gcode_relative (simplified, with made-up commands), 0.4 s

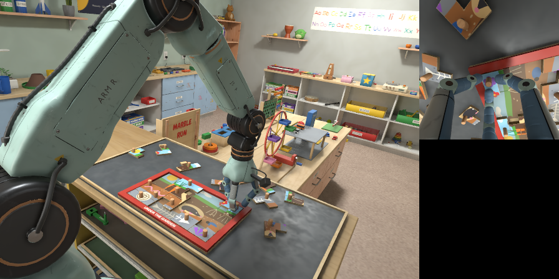R -85 -501 44, -2 -2 -100, 71 70 -3, 26, tips 0 -22 146, 17 10 146, -18 10 145. Base. Camera -388 97 511, 53 -76 -39, -80 -60 8

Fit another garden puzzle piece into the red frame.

G91 G1 X-13.3 Y-21.6 Z25.0 A0.1 B-0.2 C-0.7 S33.6
M100 (middle) 1.1 -0.8 0.7
